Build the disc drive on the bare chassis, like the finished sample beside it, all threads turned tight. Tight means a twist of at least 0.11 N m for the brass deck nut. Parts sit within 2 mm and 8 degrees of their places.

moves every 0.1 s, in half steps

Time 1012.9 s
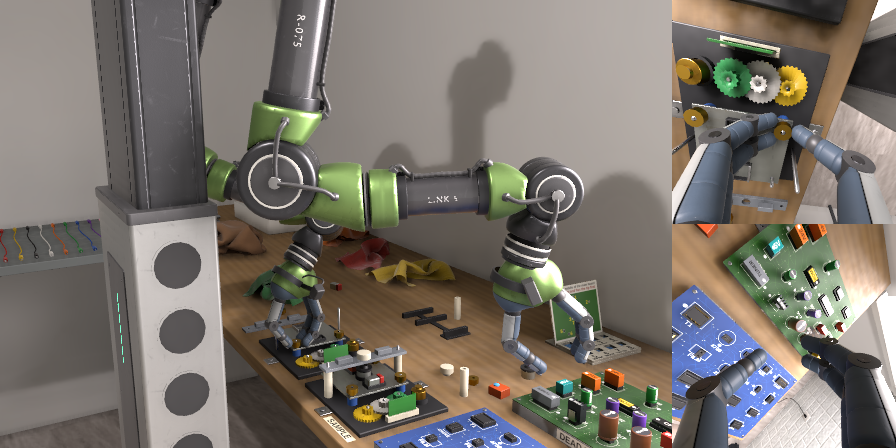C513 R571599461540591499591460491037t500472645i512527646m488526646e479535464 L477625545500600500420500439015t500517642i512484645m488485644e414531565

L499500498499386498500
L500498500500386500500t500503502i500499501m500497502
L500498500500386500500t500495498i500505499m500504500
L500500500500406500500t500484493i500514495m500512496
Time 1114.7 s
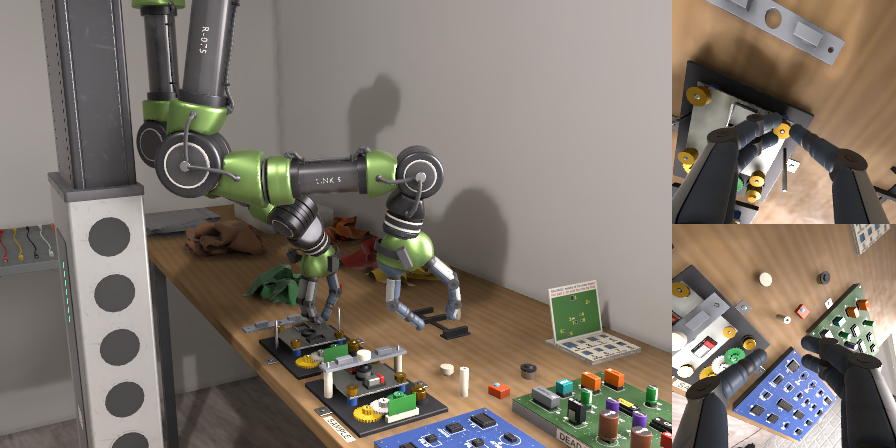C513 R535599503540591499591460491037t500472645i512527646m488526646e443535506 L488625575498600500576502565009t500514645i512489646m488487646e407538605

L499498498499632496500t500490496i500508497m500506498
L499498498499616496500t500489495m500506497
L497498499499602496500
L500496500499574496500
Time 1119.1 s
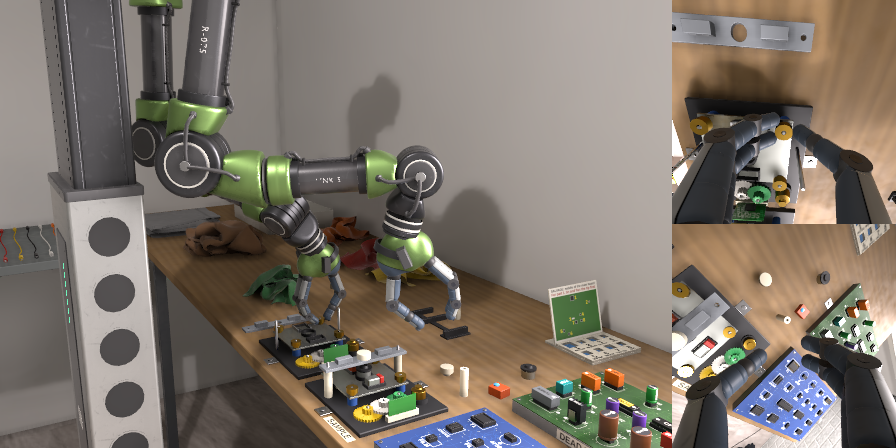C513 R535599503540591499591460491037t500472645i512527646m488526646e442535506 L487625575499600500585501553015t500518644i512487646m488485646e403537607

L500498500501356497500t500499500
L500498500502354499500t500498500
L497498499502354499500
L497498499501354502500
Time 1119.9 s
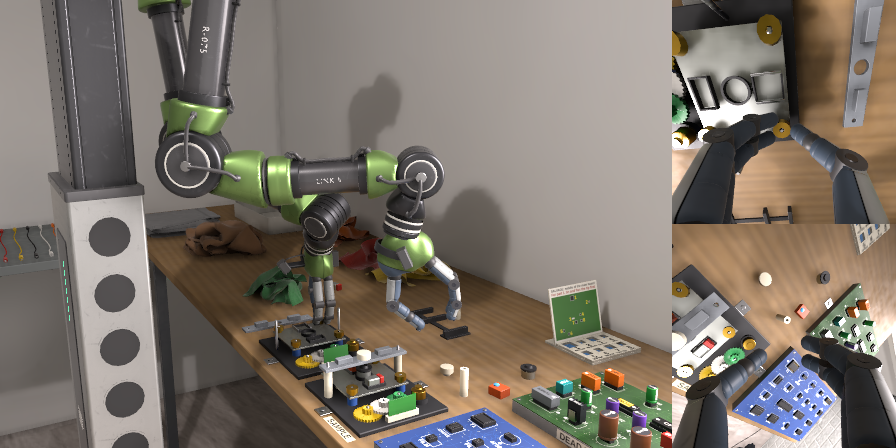C513 R535599503540592499591460491037t500472645i512527646m488526646e442535506 L487625575500600500473500596014t500516645i512486647m488484646e422537597

L498498501501592502500
L500500500500626500500
L500498500500640500500t500495498i500506498
L500498500500644500500t500494498i500506498m500504499
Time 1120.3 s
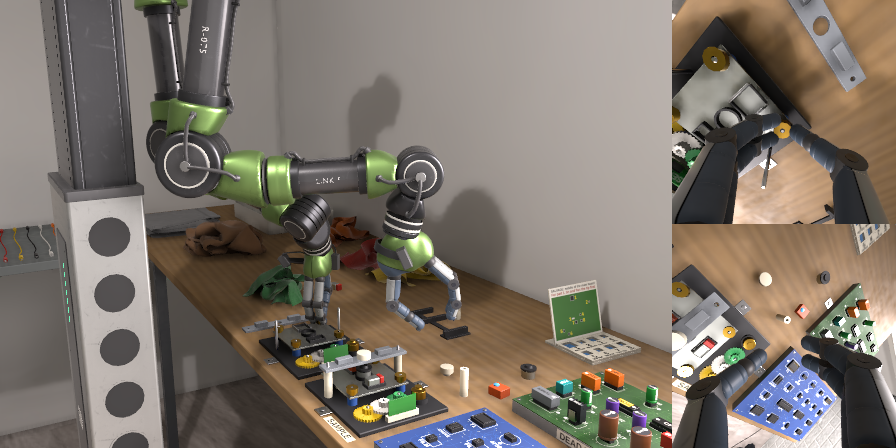C513 R535599503540591499591460491037t500472645i512527646m488526646e442535506 L488625575499600500540501592010t500515645i512488646m488488646e414538601

L500498500499644498500t500492497i500507498
L500498500499644498500t500491496i500508497m500505498
L497498499499642498500t500490496m500506498
L497498499499628498500i500509497
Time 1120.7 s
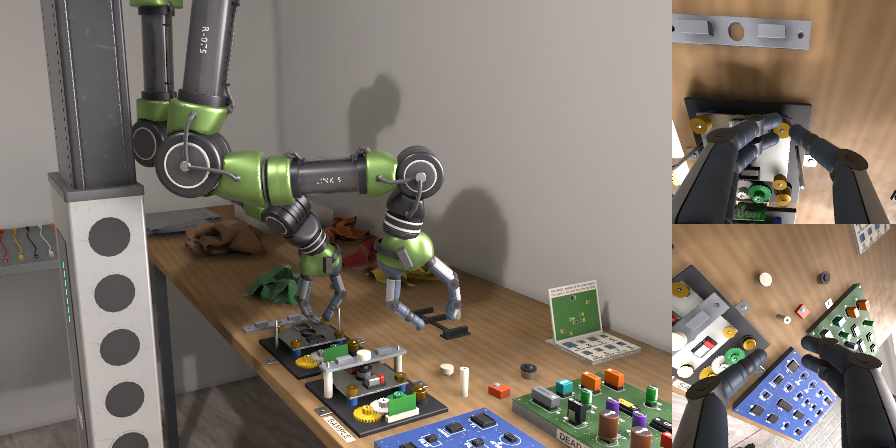C513 R535599503540592499591460491037t500472645i512527646m488526646e443535506 L488625574498600500594502533008t500514644i512489646m488488646e403537607

L497498499499612496500t500490496m500507498
L498498501499594496500t500492497i500507498m500505498
L500498500499562496500t500497499i500502499m500501499
L498500501499524496500t500501500i500499500m500499500
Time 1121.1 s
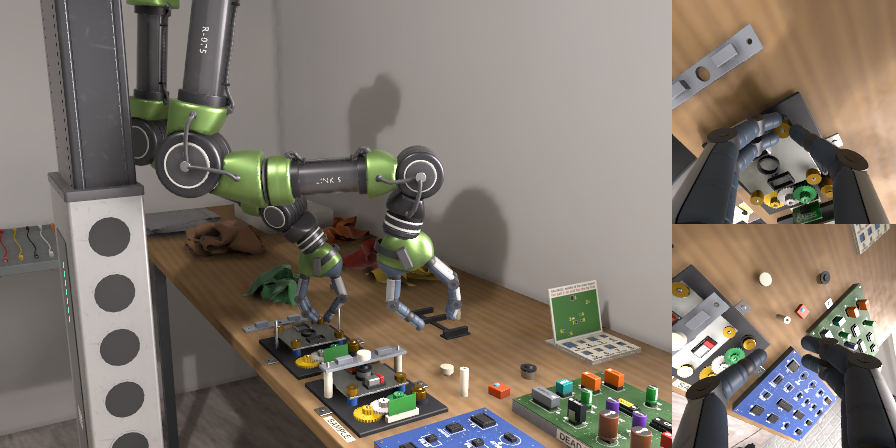C513 R535599503540591499591460491037t500472645i512527646m488526646e443535506 L488625574500600501599501485009t500514644i512488646m488487646e398536609

L498500501497478499500t500502500i500498500m500498500
L496500501498442501500t500503500i500498500m500498500
L498500501498416501500
L499500503500392500500
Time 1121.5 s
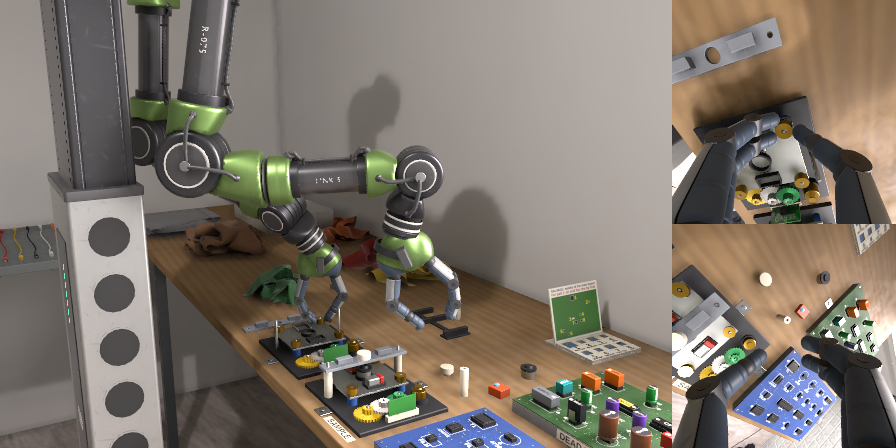C513 R535599503540591499591460491037t500472645i512527646m488526646e442535506 L487625574499600500599501516015t500518645i512486647m488485646e399537609

L501498502502374499500
L500498500501362497500
L500496500503366497500t500498501i500504500m500503501
L500498500504404499500t500497501i500505500m500499501
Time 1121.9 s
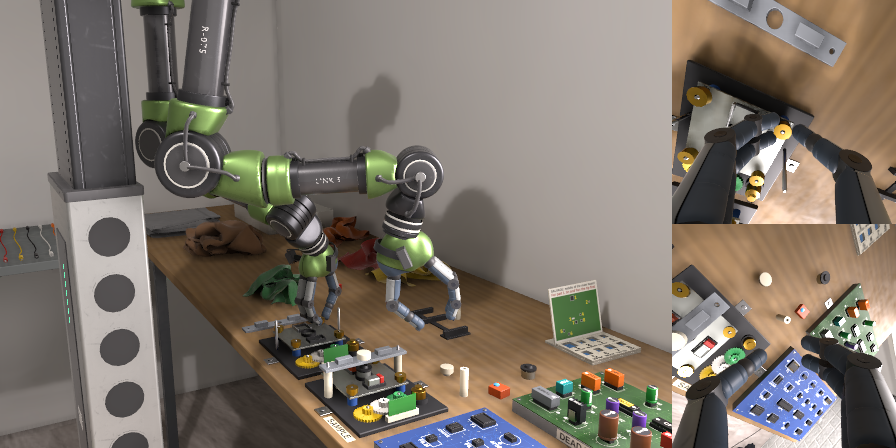C513 R535599503540591499591460491037t500472645i512527646m488526646e442535506 L487625575500600499562500579014t500517645i512488647m488485647e407538605

L500498500502458499500t500497501i500505500m500499500
L500500500500528500500t500495500i500500499
L499500498498586501500t500498499i500502499m500503499
L499500498500622500500t500494497i500506497m500507498
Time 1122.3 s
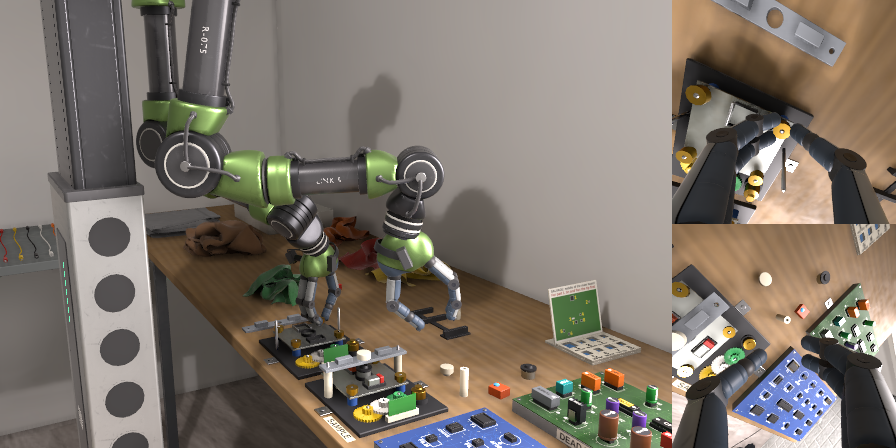C513 R535599503540591499591460491037t500472645i512527646m488526646e442535506 L488625575499600500574501568011t500515646i512488647m488485646e408538605

L499498498500634500500t500490495i500511496m500510497
L499498498499626498500t500488495i500511496m500509497
L499498498499612498500
L499496498499598496500i500508497
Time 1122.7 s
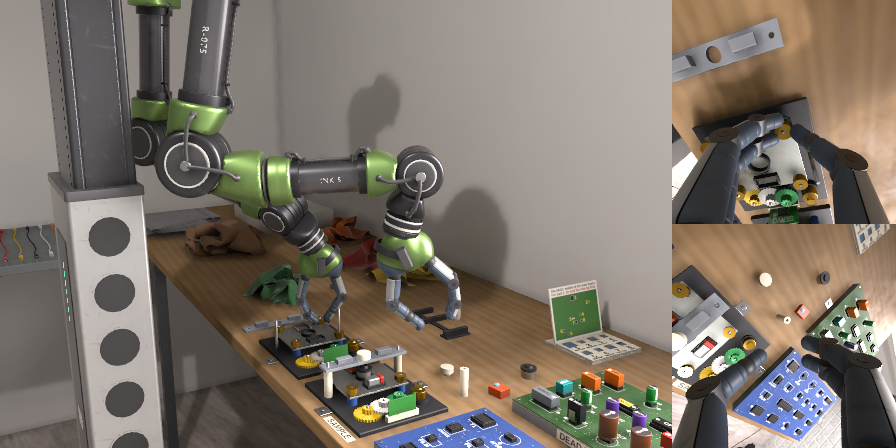C513 R535599503540591499591460491037t500472645i512527646m488526646e443535506 L488625574498600500600502504008t500515645i512491646m488488646e400537608

L502496499499568496500
L502496499499538496500
Lt500490496i500507497m500505498
Lt500489495i500509496m500507497
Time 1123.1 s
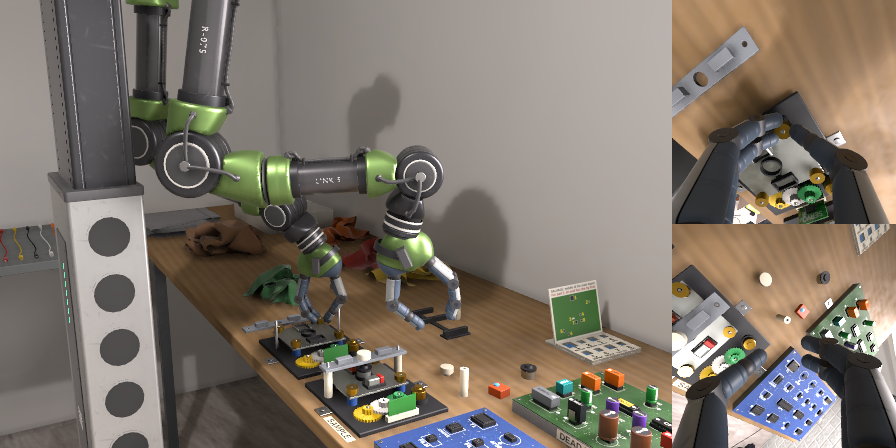C513 R535599503540591499591460491037t500472645i512527646m488526646e442535506 L488625574500600500598500481009t500514645i512490646m488488646e397536608

Lt500488495m500508497
Li500510496
L497498499500498500500t500494498i500506498m500505498
L497498499500496500500t500499500i500501500m500501500
L497498499500482500500t500502500i500499500m500499500
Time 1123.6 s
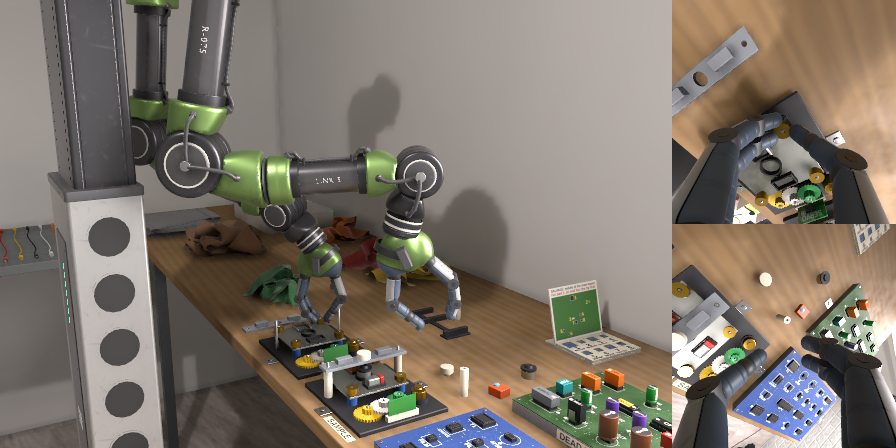C513 R535599503540591499591460491037t500472645i512527646m488526646e442535506 L488625574500600500598500482009t500515645i512489647m488487646e397536608

L498500501500454500500t500503500i500498500m500497500
L498500501500426500500t500503500i500497500m500497500
L498500501500402500500
L498498501501384497500
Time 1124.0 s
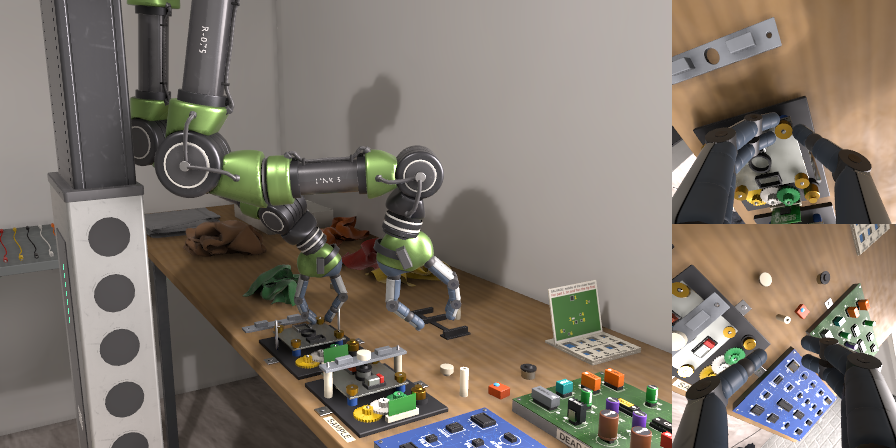C513 R535599503540591499591460491037t500472645i512527646m488526646e442535506 L487625574499600500599501516016t500518645i512486647m488484647e400537608

L501498502501372497500
L501498502501366497500t500500499
L500498500501364497500i500497500
L498498501502364499500t500500501i500500499m500501500
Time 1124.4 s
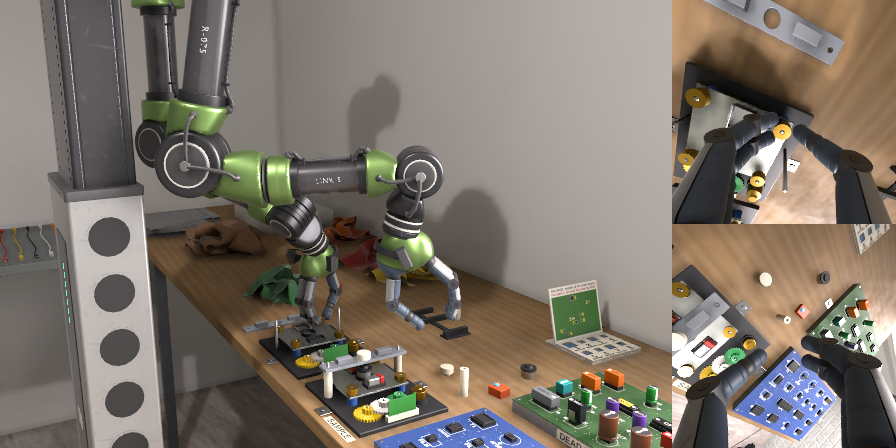C513 R535599503540591499591460491037t500472645i512527646m488526646e442535506 L488625575500600499562501578017t500518644i512485647m488484647e409538604

L497498499503392501500t500497501i500506499m500505500
Li500506500
L498498501501476502500t500495500i500505500m500502500
L498498501500498500500t500495500i500499500m500499500
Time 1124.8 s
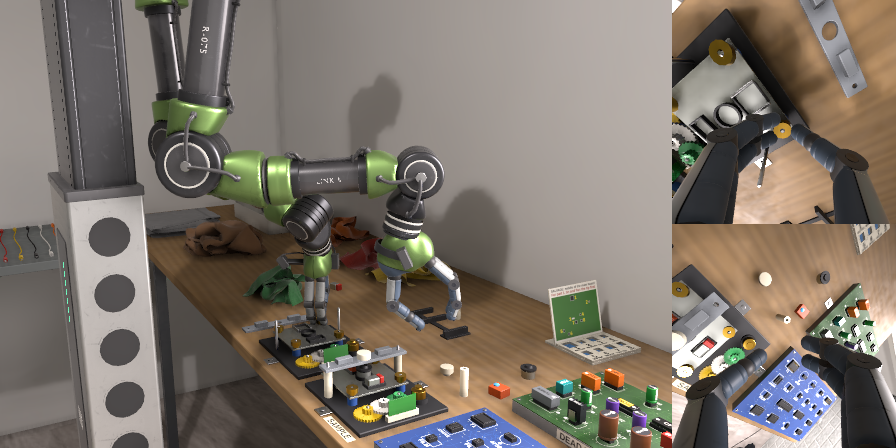C513 R535599503540592499591460491037t500472645i512527646m488526646e442535506 L487625575500600500521500598012t500516646i512488647m488486647e415538600

L498498501500526500500t500495498i500505498m500505498
L498500501500560500500t500487494i500513495m500513495
L500500500500590500500t500479488i500521490m500520491
L500500500500604500500t500477488i500522490m500520491
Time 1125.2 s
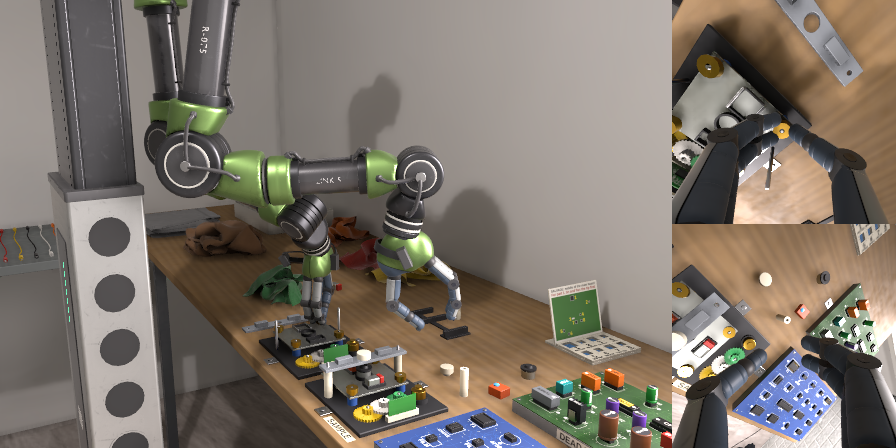C513 R535599503540592499591460491037t500472645i512527646m488526646e442535506 L488625575500600500545500589008t500513645i512489647m488488646e412538602

L500498500500610500500
L499498498499612498500t500479489
L499498498499612498500t500478488i500518491
L499498498499612498500
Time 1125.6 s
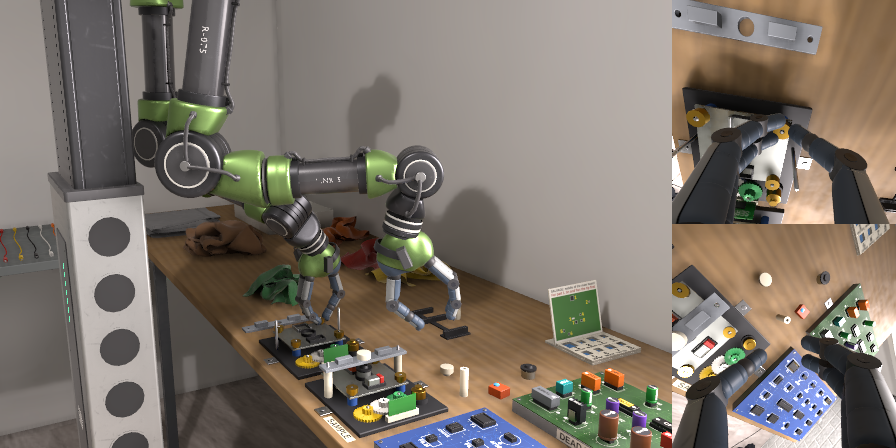C513 R535599503540591499591460491037t500472645i512527646m488526646e443535506 L488625575499600500589501546005t500513644i512495645m488487647e403537607

L500498496499590498500i500512494m500521490
L499500496499554498500
L497502497499524498500t500485493i500506497m500521491
hold
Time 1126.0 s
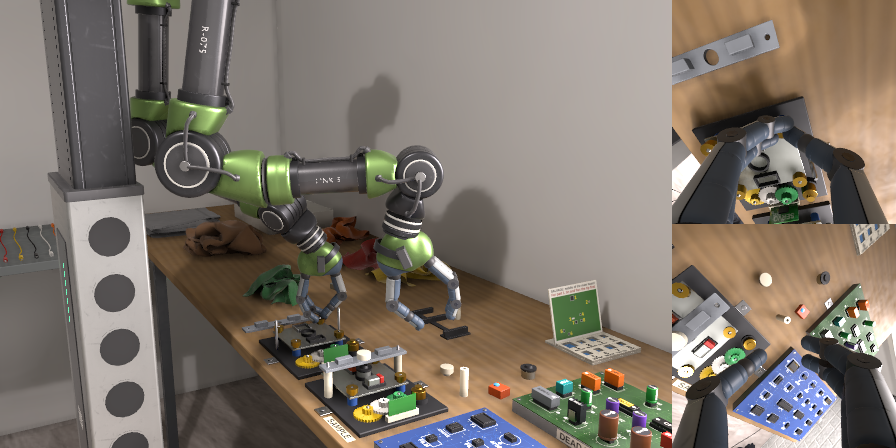C513 R535599503540591499591460491037t500472645i512527646m488526646e443535506 L488624575500600501600500508000t500507641i512502641m488487646e399537609

hold
hold
L499504496500514500500
L497504497501528502500
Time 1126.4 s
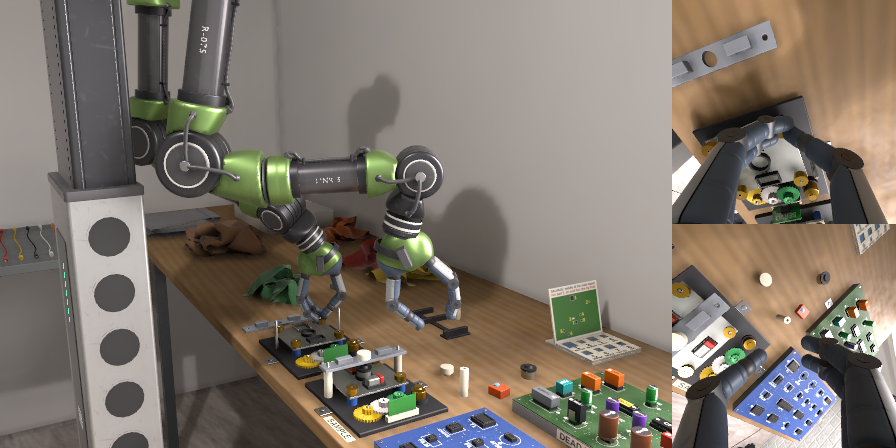C513 R535599503540591499591460491037t500472645i512527646m488526646e442535506 L488624575501600500600499505000t500507641i512501642m488487647e398537609

L497504497499538503500
L497504497499538503500
L497504497498530501500
L497504497500518500500
